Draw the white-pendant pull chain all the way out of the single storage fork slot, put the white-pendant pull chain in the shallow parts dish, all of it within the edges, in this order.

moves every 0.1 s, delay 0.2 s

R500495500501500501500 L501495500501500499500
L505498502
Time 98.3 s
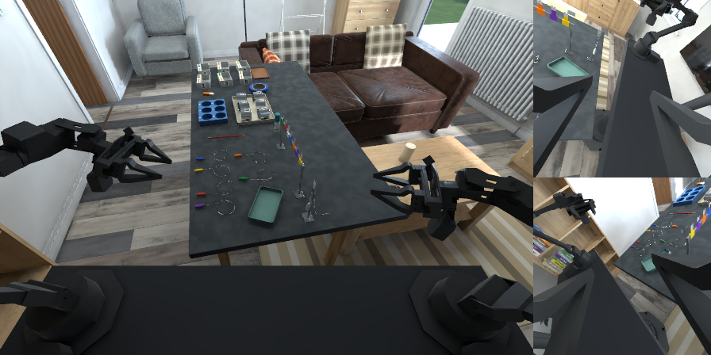C546 R557596341412531537542513590066 L444597354590544493504476403066

L511501505502499500500
L524507508503499501500
L537511511504498502496
L549515513505498503500
L557517515506498503500
L562519517506497503500
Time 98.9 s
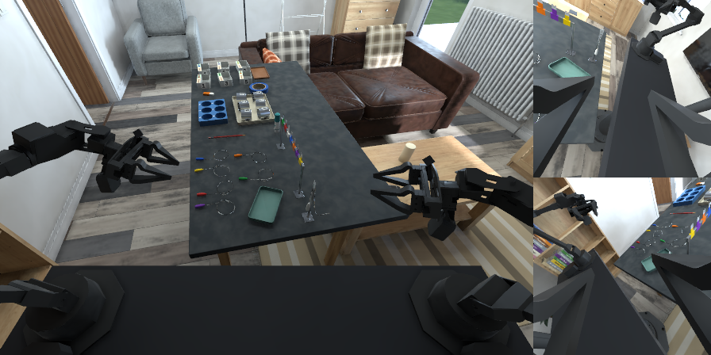C546 R557596341412531537542513590066 L451601356589546495506478403062

L564519519506497503497
L565518520506496503500
L564519520506497503500
L562520518506497504500
L561520516506497504497
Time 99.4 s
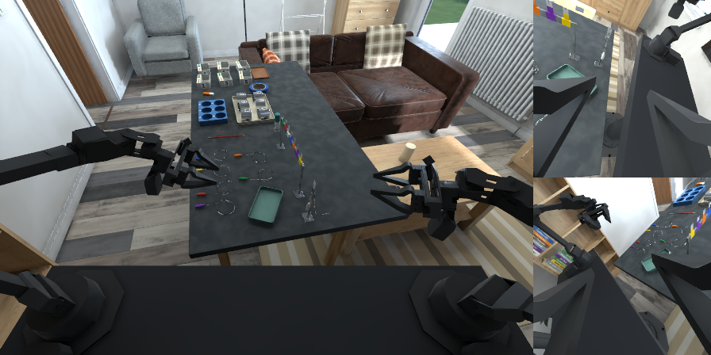C546 R557596341412531537542513590066 L475611362586551501510484402059

L561519515506497503500
L563518516507497503500
L564518518507497503500
L565518519507497503497
L563518519507497503500
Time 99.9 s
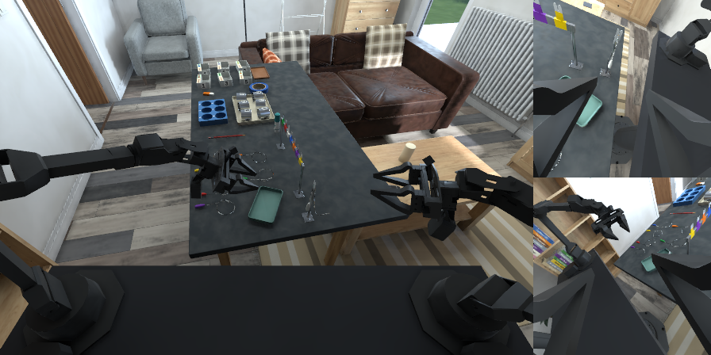C546 R557596341412531537542513590066 L498622368582557507515491401056

L560517517507498503500
L552512514506498502500
L541506511506499501500
L527499509
L516493507
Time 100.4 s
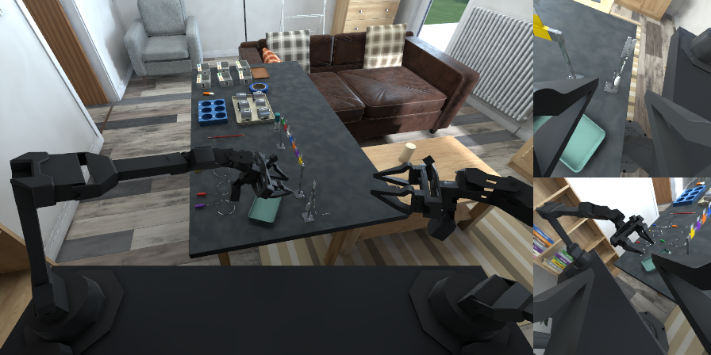C546 R557596341412531537542513590066 L521632374577562513519497402053

L508490505
hold
L504489502502500498496
L503496501
L503507500501500498491
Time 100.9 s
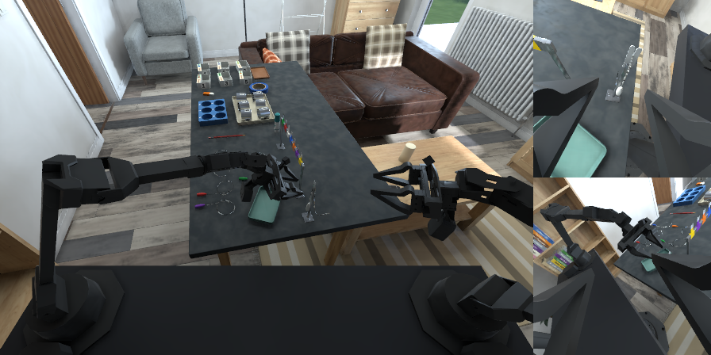C546 R557596341412531537542513590066 L525634375577563515519500402053

L504523499
L506541499500499498497
L510543500
L515535501
L518523501
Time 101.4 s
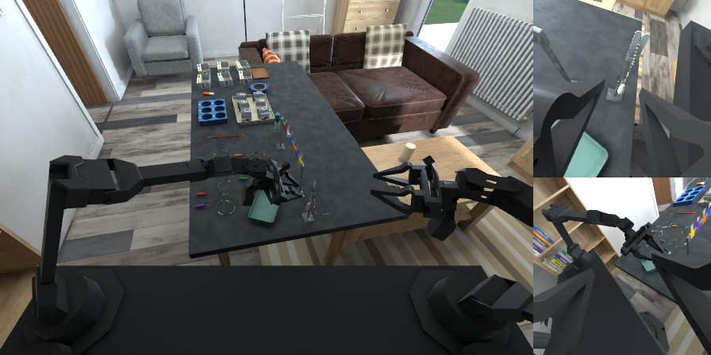C546 R557596341412531537542513590066 L526643375577562515518502402040

L520514503
L520508504
L519506504
L516502504
hold
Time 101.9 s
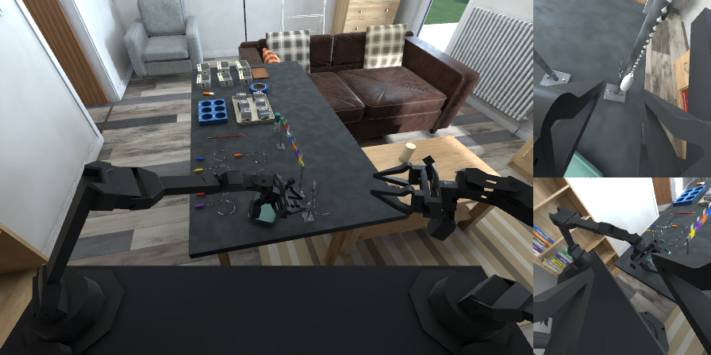C546 R557596341412531537542513590066 L531656375577563515519500402040

L508492502502500498500
hold
hold
L505489502501500498460
hold
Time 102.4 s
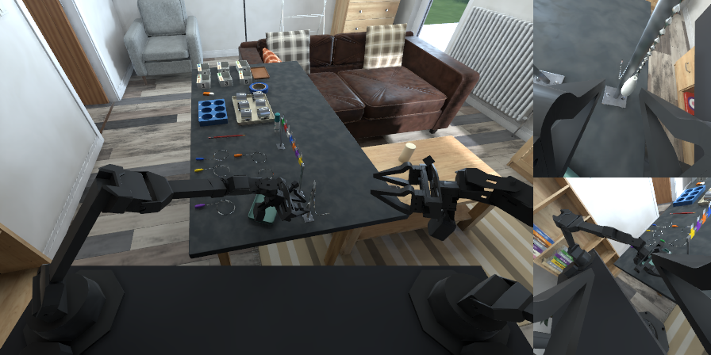C546 R557596341412531537542513590066 L534659376577563515519500402040

hold
hold
hold
L501481501
L496469501
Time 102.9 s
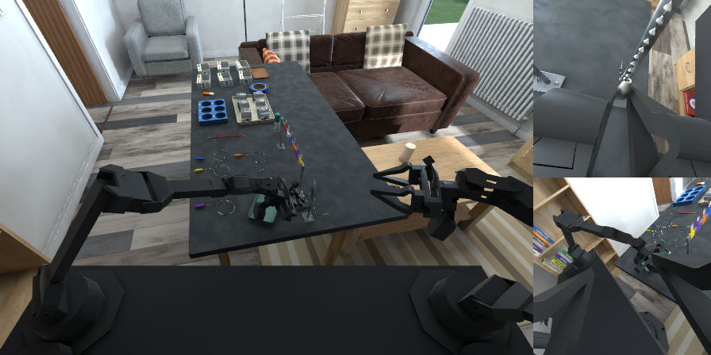C546 R557596341412531537542513590066 L534659376576563515519500402011

L491453501502500496500
L487434502503500493500
L488417504504500489500
L492409503504499486500
L499407502504499486500
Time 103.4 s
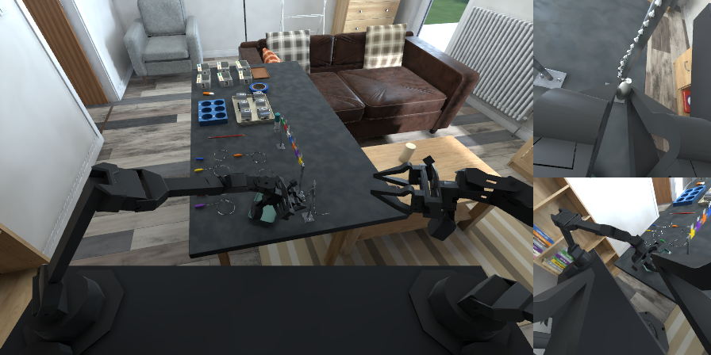C546 R557596341412531537542513590066 L531652375577562514519500402011

L506406500504499486500
L514417499503500489500
L521431499
L523442497
L521448497
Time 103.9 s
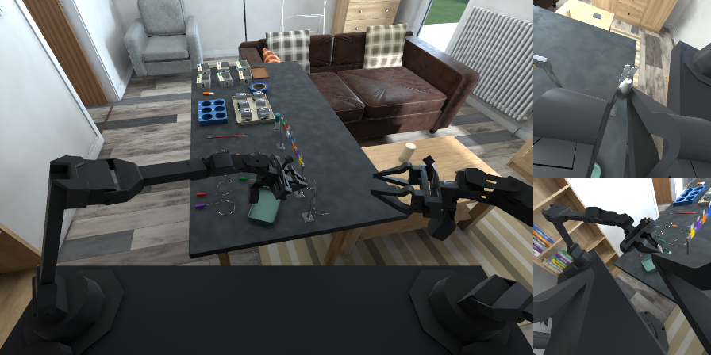C546 R557596341412531537542513590066 L531628376583553517520498402011

L516456498
L511458501503501498500
L509453503
L508446504
L508446504
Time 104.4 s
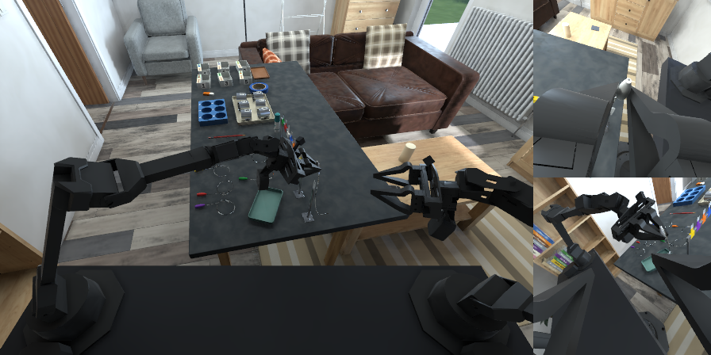C546 R557596341412531537542513590066 L538613376585550517520500402011

L507451502
L505463501
L503474499
hold
hold
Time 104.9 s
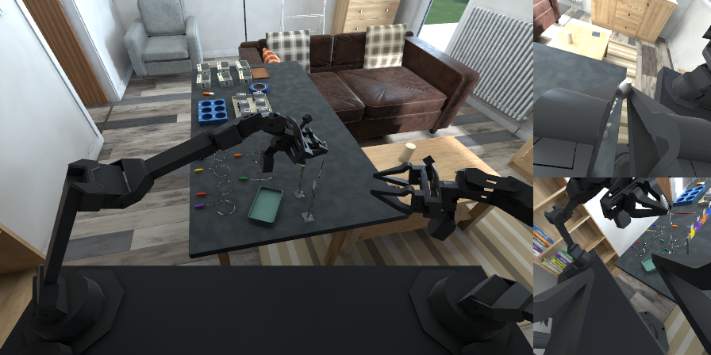C546 R557596341412531537542513590066 L540598377585550517520500402011

hold
hold
hold
hold
hold
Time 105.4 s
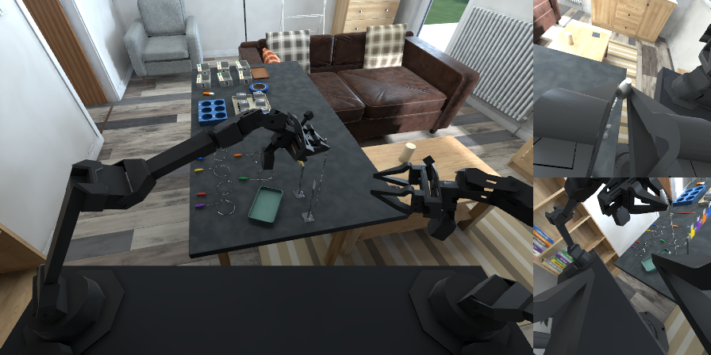C546 R557596341412531537542513590066 L540598377585550517519501402011

hold
hold
hold
hold
hold
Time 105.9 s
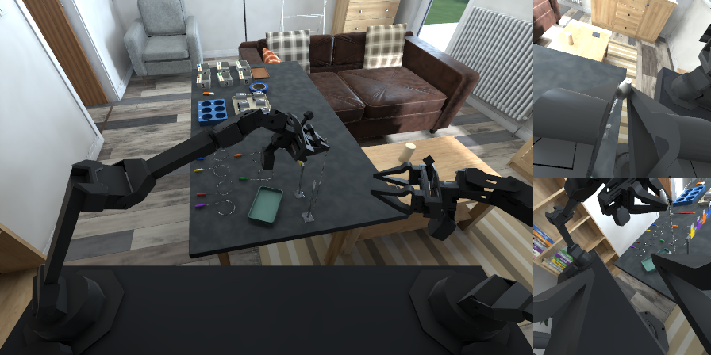C546 R557596341412531537542513590066 L540598377585550517519501402011

hold
hold
hold
hold
L500488499
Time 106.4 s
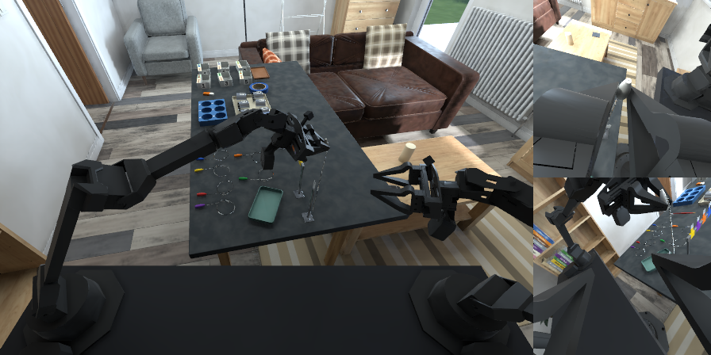C546 R557596341412531537542513590066 L540598377585550517519501402011

hold
hold
hold
hold
hold
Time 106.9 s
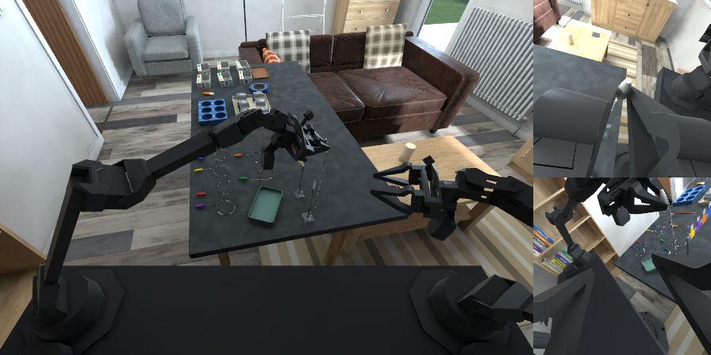C546 R557596341412531537542513590066 L540598377585550517519501402011

hold
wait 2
L499488502
L498488506
L495488510501500499500
L490487514501500500500
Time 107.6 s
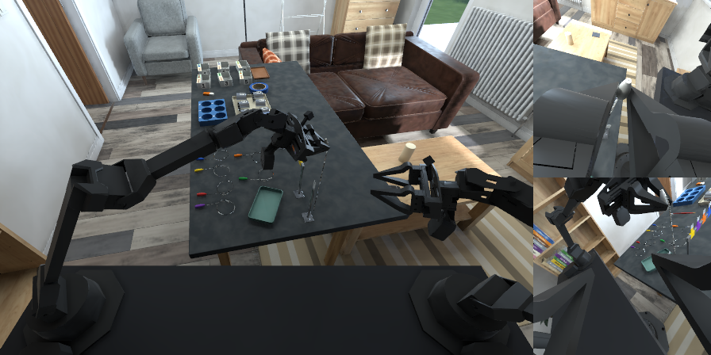C546 R557596341412531537542513590066 L540598377585550517519501402011

L483482514500500501500
L476477513500500501500
L469476513500500502500
L462474513501500502500
L455470514501500502500
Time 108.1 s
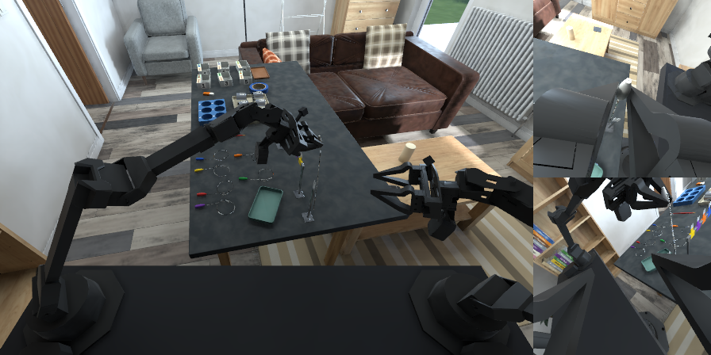C546 R557596341412531537542513590066 L535599383582555516519500402011

L451469516501500502500
L448471515501500502500
L448473512501500502500
L452475510501500501500
L457476508501501501500
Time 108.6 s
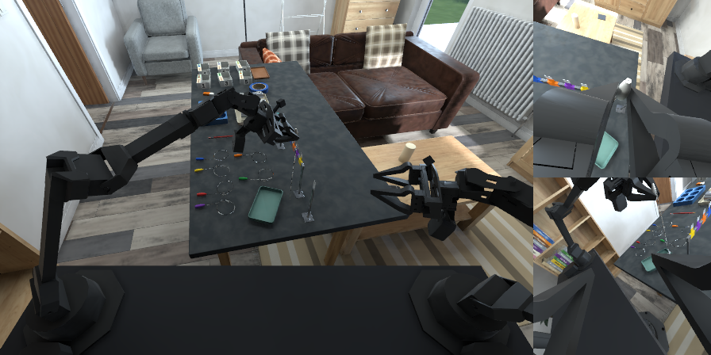C546 R557596341412531537542513590066 L516598390577562514519500402011

L464477507502501500500
L470478506502501500500
L477477503
L483477501502500498500
L489477498
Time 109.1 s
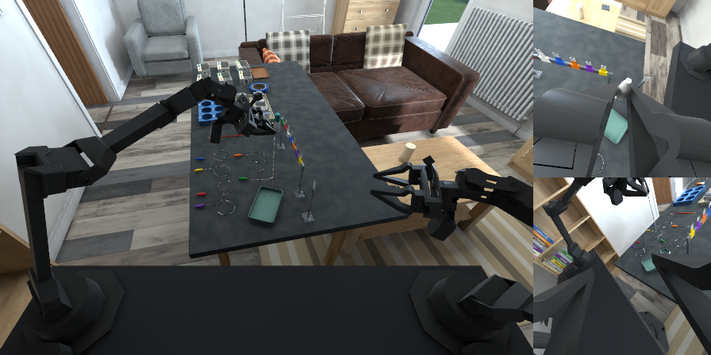C546 R557596341412531537542513590066 L505598394574566513518499402011

hold
hold
hold
hold
hold
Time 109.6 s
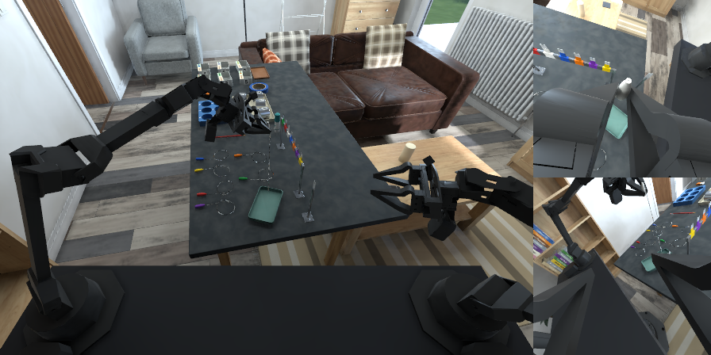C546 R557596341412531537542513590066 L503598395574566513518499402011

hold
hold
hold
hold
hold
